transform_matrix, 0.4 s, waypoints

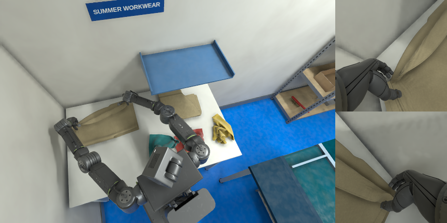R 719 -49 40, -7 0 -100, 99 -10 -7, 42, tips 13 12 105, 17 67 106, 3 67 105, -12 69 103, -24 70 93. L 716 342 38, -10 2 -99, -96 26 10, 42, tips 13 -12 105, 17 -68 106, 4 -66 106, -12 -68 103, -24 -69 93. Base. Camera -6 106 1214, 37 -29 -88, -53 -85 6
right matrix: 0.097 0.993 -0.070 0.719 0.995 -0.097 0.004 -0.049 -0.002 -0.070 -0.998 0.040; gripper: 0.042; thumb: 0.013 0.012 0.105; index: 0.017 0.067 0.106; middle: 0.003 0.067 0.105; ring: -0.012 0.069 0.103; little: -0.024 0.070 0.093
left matrix: -0.258 -0.961 -0.099 0.716 -0.966 0.257 0.024 0.342 0.002 0.102 -0.995 0.038; gripper: 0.042; thumb: 0.013 -0.012 0.105; index: 0.017 -0.068 0.106; middle: 0.004 -0.066 0.106; ring: -0.012 -0.068 0.103; little: -0.024 -0.069 0.093
base: 0.000 0.000 0.000

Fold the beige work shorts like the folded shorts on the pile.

right matrix: 0.096 0.993 -0.070 0.718 0.995 -0.096 0.004 -0.049 -0.002 -0.070 -0.998 0.040; gripper: 0.053; thumb: 0.013 0.006 0.104; index: 0.017 0.072 0.105; middle: 0.003 0.073 0.105; ring: -0.011 0.072 0.102; little: -0.023 0.074 0.092
left matrix: -0.258 -0.961 -0.099 0.716 -0.966 0.257 0.024 0.342 0.002 0.102 -0.995 0.039; gripper: 0.053; thumb: 0.013 -0.006 0.104; index: 0.018 -0.073 0.105; middle: 0.003 -0.073 0.105; ring: -0.011 -0.071 0.102; little: -0.024 -0.075 0.091
